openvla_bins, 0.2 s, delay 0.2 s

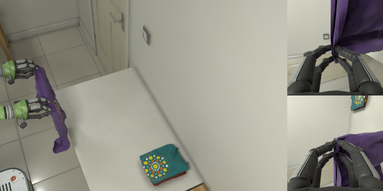R -431 52 1416, 84 -11 52, -32 67 67, 0, tips 20 -1 145, 18 11 150, -18 6 148, -18 -9 148. L -538 -132 1552, 85 -11 52, -32 67 67, 0, tips 18 2 146, 18 -14 146, -18 -8 148, -18 7 148. Base. Camera 1658, 5 -61 -79

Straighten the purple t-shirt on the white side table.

128 128 128 128 128 128 0 128 128 128 128 128 128 128 128 128 128 128 128 128 128 128 128 128 128 0 128 128 128 128 128 128 128 128 128 128 128 128 128 128 128
